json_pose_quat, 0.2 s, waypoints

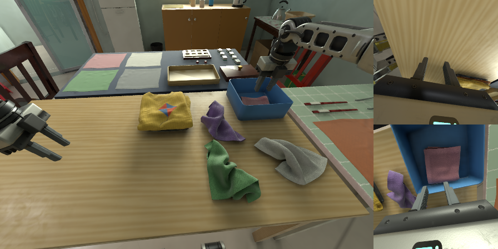R 607 -364 909, 14 0 -99, -2 -100 0, 39. L 393 316 891, -1 -34 -94, 100 -2 0, 39. Base. Head -6 46. Camera 120 -8 1233, 69 -7 -72, -10 -99 0
{"right": {"position": [0.607, -0.364, 0.909], "rotation": [0.000, -0.997, 0.012, -0.072], "gripper": 0.039}, "left": {"position": [0.393, 0.316, 0.891], "rotation": [0.120, 0.702, 0.691, -0.124], "gripper": 0.039}, "base": [0.000, 0.000, 0.000], "head": [-0.101, 0.798]}

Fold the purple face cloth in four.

{"right": {"position": [0.596, -0.349, 0.922], "rotation": [-0.001, -0.998, -0.006, -0.055]}}
